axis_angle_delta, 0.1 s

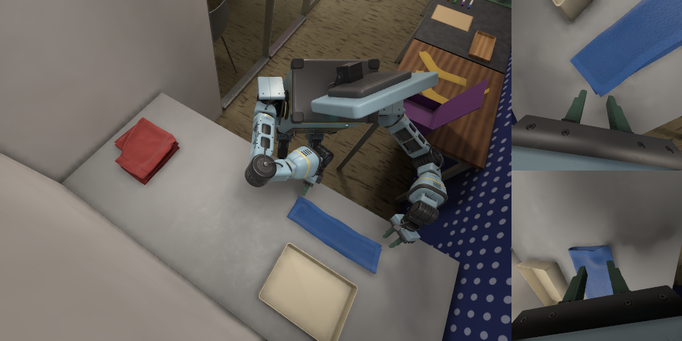R 372 -69 875, 42 -20 -89, -74 49 -46, 37. L 616 272 882, 36 -22 -91, -93 -13 -34, 37. Base. Camera 749 -358 1907, -42 5 -90, 3 100 4

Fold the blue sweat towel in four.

right position: -0.2 -0.6 0.9; rotation: 0.55 0.82 0.13 2.3
left position: 0.4 -0.1 0.4; rotation: -0.20 0.46 0.87 7.8
base: 0.0 0.0 0.0
